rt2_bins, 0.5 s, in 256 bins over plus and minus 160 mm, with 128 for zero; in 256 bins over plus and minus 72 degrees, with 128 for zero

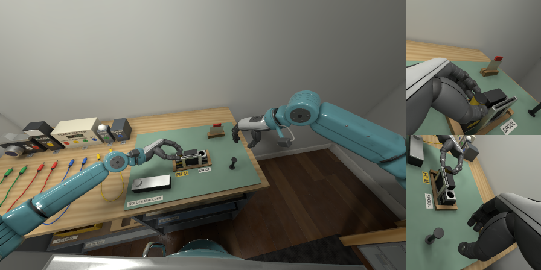R 464 -143 158, 0 0 -100, 56 83 0, 34, tips 15 22 124, 21 72 125, 4 71 125. L 460 115 82, -6 -89 -45, -100 5 5, 23, tips 15 -26 124, 21 -63 126, 4 -64 125. Base. Head 2 48. Camera 135 2 557, 67 2 -74, 3 -100 0

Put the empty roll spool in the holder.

0 110 144 95 128 128 123 164 128 128 128 128 128 128 128 128 128 112 172 167 162 125 108 111 128 140 128 128 114 128 128 115 129 128 128 128 128 128
